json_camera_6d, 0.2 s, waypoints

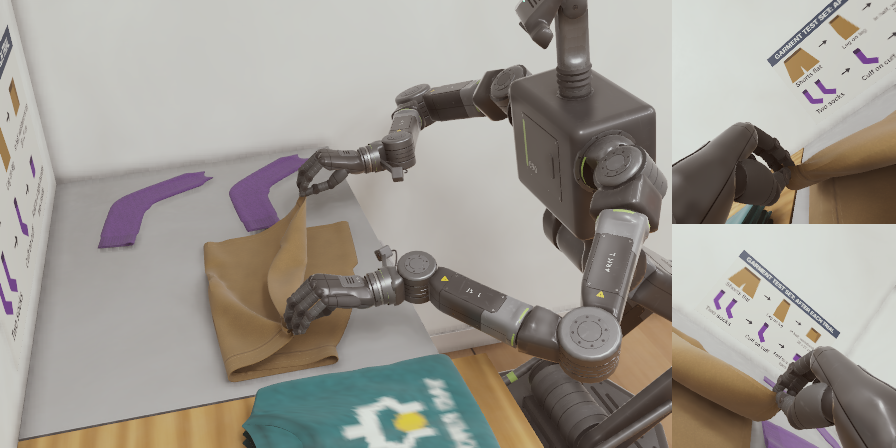R -62 -68 1807, -67 71 22, -71 -52 -47, 0, tips 16 50 120, 23 58 126, 4 54 124, -13 51 122, -28 53 109. L -67 169 1435, -67 71 22, 71 52 48, 0, tips 14 -51 120, 22 -59 126, 5 -58 125, -12 -52 122, -27 -54 109. Base. Camera 1746, -5 -86 -50
{"right": {"position": [-0.062, -0.068, 1.807], "rotation": [0.222, 0.476, -0.851, -0.712, -0.517, -0.475], "gripper": 0.000, "thumb": [0.016, 0.050, 0.120], "index": [0.023, 0.058, 0.126], "middle": [0.004, 0.054, 0.124], "ring": [-0.013, 0.051, 0.122], "little": [-0.028, 0.053, 0.109]}, "left": {"position": [-0.067, 0.169, 1.435], "rotation": [-0.225, -0.478, 0.849, 0.711, 0.515, 0.479], "gripper": 0.000, "thumb": [0.014, -0.051, 0.120], "index": [0.022, -0.059, 0.126], "middle": [0.005, -0.058, 0.125], "ring": [-0.012, -0.052, 0.122], "little": [-0.027, -0.054, 0.109]}, "base": [0.000, 0.000, 0.000]}

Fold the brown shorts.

{"right": {"position": [-0.056, -0.063, 1.812], "rotation": [0.222, 0.479, -0.849, -0.701, -0.527, -0.481], "gripper": 0.000, "thumb": [0.021, 0.081, 0.099], "index": [0.019, 0.032, 0.113], "middle": [0.005, 0.044, 0.119], "ring": [-0.013, 0.051, 0.122], "little": [-0.027, 0.053, 0.109]}, "left": {"position": [-0.063, 0.172, 1.436], "rotation": [-0.222, -0.477, 0.851, 0.704, 0.526, 0.478], "gripper": 0.000, "thumb": [0.021, -0.079, 0.099], "index": [0.019, -0.033, 0.113], "middle": [0.005, -0.046, 0.119], "ring": [-0.012, -0.052, 0.122], "little": [-0.027, -0.054, 0.109]}, "base": [0.000, 0.000, 0.000]}
